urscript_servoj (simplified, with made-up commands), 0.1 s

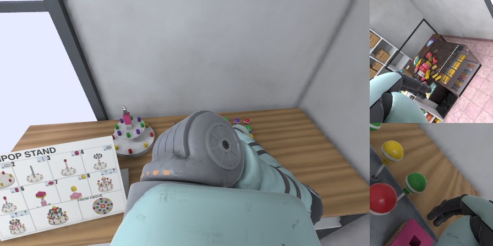R joints -52 8 53 98 45 -106 141, -240 -563 59, 0 0 -100, -98 -18 0, 64, tips 12 1 105, 20 77 105, 6 78 105. L joints 105 90 -62 108 131 -108 80, 413 293 606, 1 0 -100, -100 0 -1, 81, tips 13 10 103, 18 -89 104, 3 -90 105. Torso joints 431. Base. Head -85 44. Camera -2 -82 719, 6 -72 -69, -100 -9 0
right: servoj([-0.9136, 0.1391, 0.9170, 1.7136, 0.7917, -1.8544, 2.4630])
right: rq_move(53)
right: set_thumb([0.012, 0.001, 0.105])
right: set_index([0.020, 0.077, 0.105])
right: set_middle([0.006, 0.078, 0.105])
left: servoj([1.8250, 1.5654, -1.0857, 1.8917, 2.2789, -1.8846, 1.3911])
left: rq_move(0)
left: set_thumb([0.013, 0.010, 0.103])
left: set_index([0.018, -0.089, 0.104])
left: set_middle([0.003, -0.090, 0.105])
set_torso([0.431])
set_base([0.000, 0.000, 0.0000])
set_head([-1.4802, 0.7602])

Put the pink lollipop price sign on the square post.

right: servoj([-0.9032, 0.1398, 0.9138, 1.6969, 0.7815, -1.8464, 2.4678])
right: set_thumb([0.013, 0.001, 0.104])
right: set_middle([0.005, 0.078, 0.105])
set_base([0.000, 0.000, 0.0002])
